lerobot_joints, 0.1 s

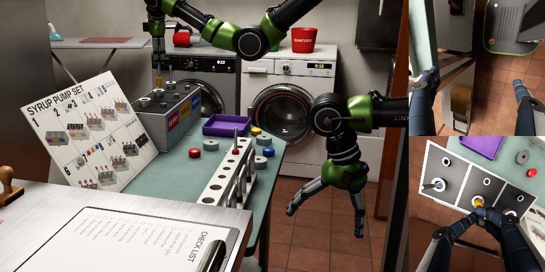R joints 8 42 78 -32 -94 -135, 701 -362 1061, -1 0 -100, -46 89 0, 0, tips 0 -6 145, 12 5 146, -12 4 146. L joints -4 -53 138 1 -110 3, 131 218 846, 25 0 -97, -97 3 -25, 126, tips 0 75 145, 12 -74 147, -12 -74 147. Torso joints 661. Base. Camera 181 1076 1340, 23 -91 -34, -97 -24 -1
{"right_j1.pos": 7.6, "right_j2.pos": 41.6, "right_j3.pos": 78.2, "right_j4.pos": -32.0, "right_j5.pos": -93.8, "right_j6.pos": -134.7, "right_grip.pos": 0, "right_thumb_x.pos": 0.0, "right_thumb_y.pos": -5.8, "right_thumb_z.pos": 144.5, "right_index_x.pos": 11.5, "right_index_y.pos": 5.4, "right_index_z.pos": 146.0, "right_middle_x.pos": -11.5, "right_middle_y.pos": 4.4, "right_middle_z.pos": 145.7, "left_j1.pos": -3.9, "left_j2.pos": -53.0, "left_j3.pos": 138.0, "left_j4.pos": 0.7, "left_j5.pos": -110.3, "left_j6.pos": 2.6, "left_grip.pos": 100, "left_thumb_x.pos": 0.0, "left_thumb_y.pos": 75.2, "left_thumb_z.pos": 145.4, "left_index_x.pos": 11.5, "left_index_y.pos": -74.0, "left_index_z.pos": 146.6, "left_middle_x.pos": -11.5, "left_middle_y.pos": -74.0, "left_middle_z.pos": 146.6, "t1.pos": 661.4, "forward.pos": 0.0, "left.pos": 0.0, "turn_left.pos": 0.0}

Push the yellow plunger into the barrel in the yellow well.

{"right_j1.pos": 7.6, "right_j2.pos": 42.0, "right_j3.pos": 76.7, "right_j4.pos": -32.0, "right_j5.pos": -92.3, "right_j6.pos": -133.8, "right_grip.pos": 0, "right_thumb_x.pos": 0.0, "right_thumb_y.pos": -3.1, "right_thumb_z.pos": 143.4, "right_index_x.pos": 11.5, "right_index_y.pos": 3.4, "right_index_z.pos": 145.0, "right_middle_x.pos": -11.5, "right_middle_y.pos": 2.1, "right_middle_z.pos": 144.7, "left_j1.pos": -3.9, "left_j2.pos": -53.0, "left_j3.pos": 138.0, "left_j4.pos": 0.7, "left_j5.pos": -110.3, "left_j6.pos": 2.6, "left_grip.pos": 100, "left_thumb_x.pos": 0.0, "left_thumb_y.pos": 75.2, "left_thumb_z.pos": 145.4, "left_index_x.pos": 11.5, "left_index_y.pos": -74.1, "left_index_z.pos": 146.5, "left_middle_x.pos": -11.5, "left_middle_y.pos": -74.1, "left_middle_z.pos": 146.5, "t1.pos": 661.4, "forward.pos": 0.0, "left.pos": 0.1, "turn_left.pos": 0.0}
